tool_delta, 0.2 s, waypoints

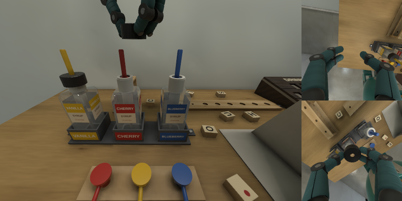R -31 -26 209, 2 100 -2, 81 -3 -59, 33, tips 0 -25 145, 12 25 147, -12 25 146. L -368 -41 249, 0 100 0, 100 0 8, 40, tips 0 29 145, 12 -28 147, -12 -28 146. Base. Head 0 30. Camera 217, 0 50 87, 100 0 0

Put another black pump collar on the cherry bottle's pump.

R480489516501500491486t500519493i500484495m500486496 L500500499500499500501t500500500i500500500m500499500 B500500500 E499500
